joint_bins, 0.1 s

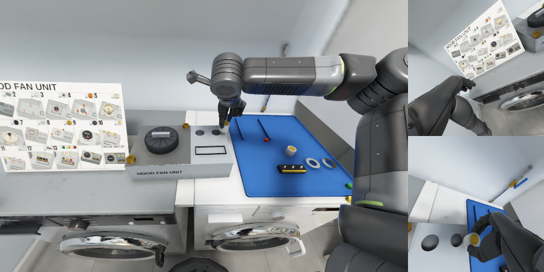R joints 133 45 -112 112 79 -97 108, 495 -253 150, 0 0 -100, 67 -74 0, 29, tips 16 26 125, 24 68 125, 7 70 125, -10 43 56, -22 42 51. L joints 125 100 -76 124 97 -92 20, 331 422 204, 0 0 -100, -100 9 0, 96, tips 15 12 123, 21 -106 124, 4 -106 125, -13 -107 122, -28 -104 102. Torso joints 205. Base. Head -20 35. Camera 141 -29 446, 69 -28 -67, -34 -94 5

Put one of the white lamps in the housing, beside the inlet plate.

127 116 129 118 132 128 129 36 128 128 128 128 128 128 128 128 128 128 128 128 128 128 128 128 128 128 128 128 128 128 255 128 128 128 128 128 128 128 128 128 128 128 128 128 128 128 128 128 128 128 128 128
